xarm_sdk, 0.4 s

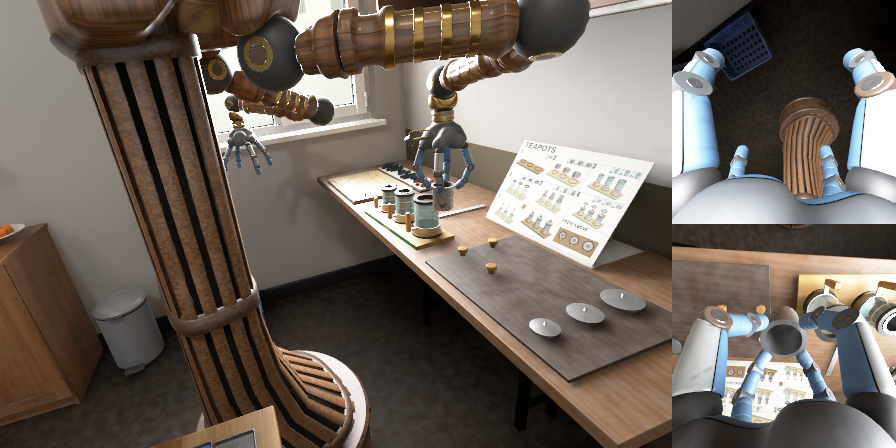R 581 -183 224, -1 -1 -100, 83 56 -1, 65, tips 0 -43 178, 43 -1 178, 0 42 178, -42 0 178. L 267 687 209, 0 0 -100, 100 7 0, 195, tips 0 110 179, 110 0 179, 0 -110 179, -110 0 179. Base. Camera -200 -908 570, 45 80 -39, 84 -52 -12
right.set_servo_cartesian([581.2, -182.8, 224.5, -179.5, 0.3, 123.8])
right.set_gripper_position(283)
right.move_thumb(0.0, -43.2, 177.9)
right.move_index(42.5, -0.8, 177.9)
right.move_middle(-0.2, 41.6, 178.1)
right.move_ring(-42.2, -0.3, 178.4)
left.set_servo_cartesian([266.8, 686.6, 208.6, -180.0, -0.2, 94.3])
left.set_gripper_position(850)
left.move_thumb(0.0, 109.7, 178.9)
left.move_index(109.8, 0.0, 178.8)
left.move_middle(0.0, -109.8, 178.8)
left.move_ring(-109.8, 0.0, 178.8)
base.move(0.0, 0.0, 0.0)

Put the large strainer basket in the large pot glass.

right.set_servo_cartesian([609.3, -96.2, 236.8, -179.9, 0.1, 123.9])
right.set_gripper_position(218)
right.move_thumb(0.0, -39.2, 176.7)
right.move_index(36.5, -1.3, 176.0)
right.move_middle(-0.3, 35.4, 176.1)
right.move_ring(-35.4, 0.4, 176.1)
left.set_servo_cartesian([267.3, 687.5, 208.8, -180.0, -0.2, 94.3])
base.move(0.1, 0.1, 0.0)
